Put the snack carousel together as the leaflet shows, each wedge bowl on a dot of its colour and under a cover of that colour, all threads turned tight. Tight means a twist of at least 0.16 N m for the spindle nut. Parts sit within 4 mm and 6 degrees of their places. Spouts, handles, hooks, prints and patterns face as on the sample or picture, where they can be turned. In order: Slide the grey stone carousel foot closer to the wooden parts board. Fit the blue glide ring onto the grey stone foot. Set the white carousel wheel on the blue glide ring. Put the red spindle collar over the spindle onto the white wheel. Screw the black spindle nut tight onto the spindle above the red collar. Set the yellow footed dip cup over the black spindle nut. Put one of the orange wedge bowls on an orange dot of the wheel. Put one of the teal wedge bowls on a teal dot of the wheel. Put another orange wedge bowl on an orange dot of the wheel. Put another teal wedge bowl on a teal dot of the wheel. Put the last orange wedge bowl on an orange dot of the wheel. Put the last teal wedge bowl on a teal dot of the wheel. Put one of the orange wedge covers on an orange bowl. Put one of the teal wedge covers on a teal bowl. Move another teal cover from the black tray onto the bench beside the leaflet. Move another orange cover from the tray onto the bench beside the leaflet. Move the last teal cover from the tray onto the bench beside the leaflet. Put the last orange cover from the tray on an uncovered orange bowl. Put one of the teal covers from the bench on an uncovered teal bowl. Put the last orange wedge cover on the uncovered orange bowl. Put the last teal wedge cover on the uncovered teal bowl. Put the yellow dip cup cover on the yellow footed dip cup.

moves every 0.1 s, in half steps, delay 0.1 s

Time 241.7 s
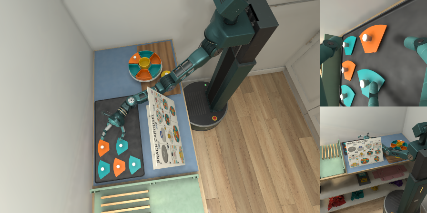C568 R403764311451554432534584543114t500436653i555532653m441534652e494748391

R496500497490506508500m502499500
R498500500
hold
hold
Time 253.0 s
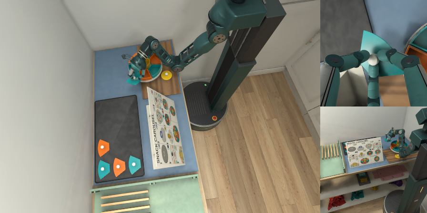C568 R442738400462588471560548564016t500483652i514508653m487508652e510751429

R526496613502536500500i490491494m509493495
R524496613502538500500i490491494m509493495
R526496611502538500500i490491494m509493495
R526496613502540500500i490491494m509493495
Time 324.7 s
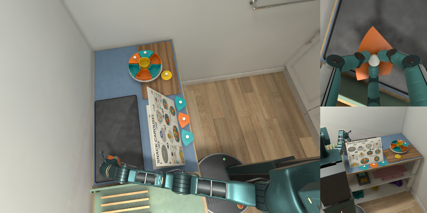C568 R415752267478594525598521504015t500485652i514508652m486508652e509716245

R500454500e500454500
R501458498e500456500
R501454498e500454500
R500452500e500452500
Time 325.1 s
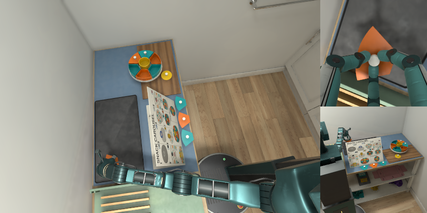C568 R415743267478594525598521504015t500485652i514508652m486508652e509707245

R500450500e500452500
R502456501e500454500
R500454500e500454500
R500454500e500454500
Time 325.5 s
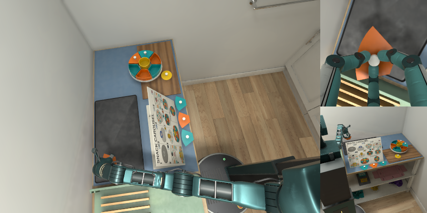C568 R415733267478594525598521504015t500485652i514508652m486508652e509697245

R500454500e500454500
R500454500e500454500
R500454500e500454500
R500452500e500454500
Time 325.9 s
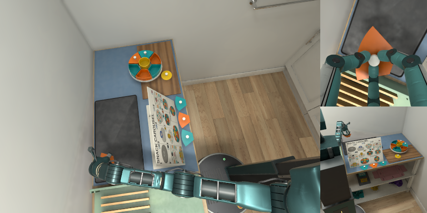C568 R415723267478594525598521504015t500485652i514508652m486508652e509687245

R500456500e500456500
R500458500e500458500
R500460500e500460500
R500458500e500460500
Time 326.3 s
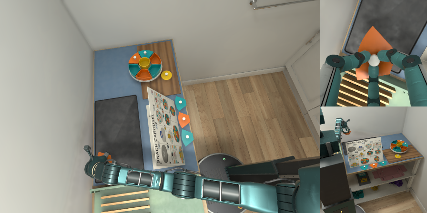C568 R415714267478594525598521504015t500485652i514508652m486508652e509678245

R502462501e500462500
R500458500e500458500
R501460498e500458500
R501456498e500456500
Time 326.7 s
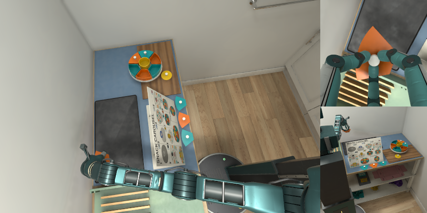C568 R415706267478594525598521504015t500485652i514508652m486508652e509669245

R500454500e500454500
R500454500e500454500
R502456501e500456500
R502460501e500458500
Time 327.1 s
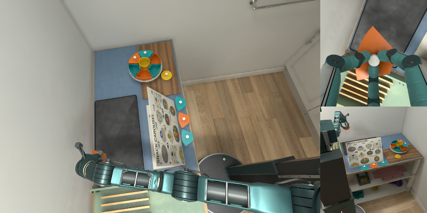C568 R415696267478594525598521504015t500485652i514508652m486508652e509660245

R500468500e500462500
R500478500e500472500
R500484500e500484500
hold
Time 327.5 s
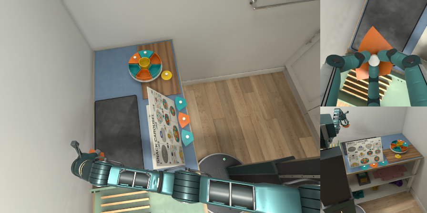C568 R415689267479594525598521504015t500485652i514508652m486508652e509652245

hold
hold
hold
R511500491501492498500
R526502482501484498500
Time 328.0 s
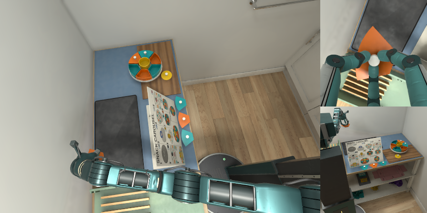C568 R415689267478594525598521504015t500485652i514508652m486508652e509652245

R543508473499476498500
R556510464497468495500
R561512459497462495500
R563510460497460495500
